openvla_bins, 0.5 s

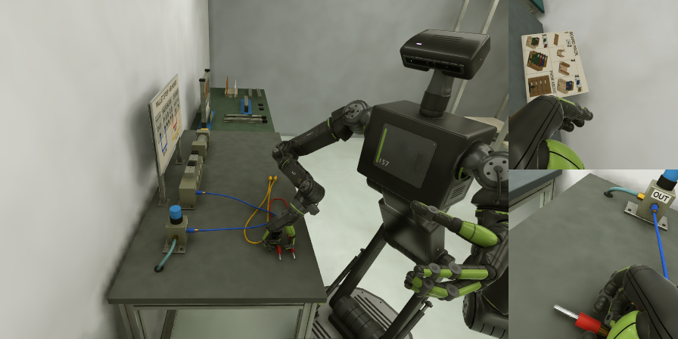R 79 264 953, -1 98 19, -100 0 -6, 12, tips 18 28 106, 18 67 107, 6 44 75, -10 40 66, -21 39 60. L 236 97 416, -93 -30 19, 35 -65 68, 96, tips 15 12 123, 21 -106 124, 4 -106 125, -13 -107 122, -28 -104 102. Base. Camera 1540, 4 -87 -49

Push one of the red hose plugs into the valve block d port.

128 120 125 128 128 128 38 126 127 128 128 128 128 128 128 128 128 128 128 128 128 128 128 129 128 128 128 128 255 128 128 128 128 128 128 128 128 128 128 128 128 128 128 128 128 128 128
